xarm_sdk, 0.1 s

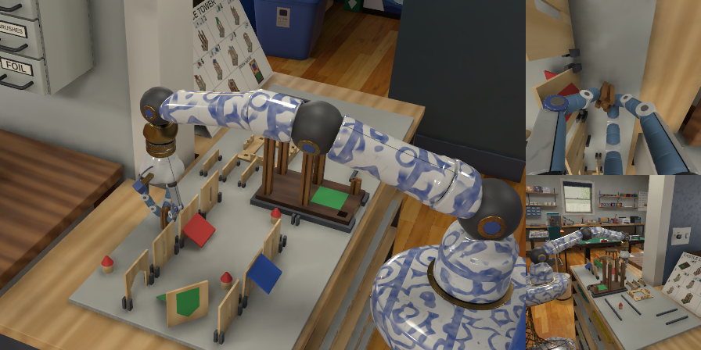R 695 64 57, 0 0 -100, 89 -46 0, 14, tips 0 -31 147, 6 3 148, -7 3 148. Base. Camera 36 1105 991, 32 -76 -57, -91 -41 4
arm.set_servo_cartesian([695.0, 64.1, 57.5, 179.8, 0.0, 62.5])
arm.set_gripper_position(85)
arm.move_thumb(0.0, -30.6, 146.8)
arm.move_index(6.4, 3.3, 148.0)
arm.move_middle(-6.5, 3.4, 148.0)
base.move(0.0, 0.0, 0.0)

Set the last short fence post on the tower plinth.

arm.set_servo_cartesian([694.8, 63.8, 58.4, 179.8, -0.1, 62.5])
arm.set_gripper_position(105)
arm.move_thumb(0.0, -13.4, 139.8)
arm.move_index(-17.7, -10.4, 130.0)
arm.move_middle(17.6, -10.3, 130.0)
base.move(0.0, -0.1, 0.0)
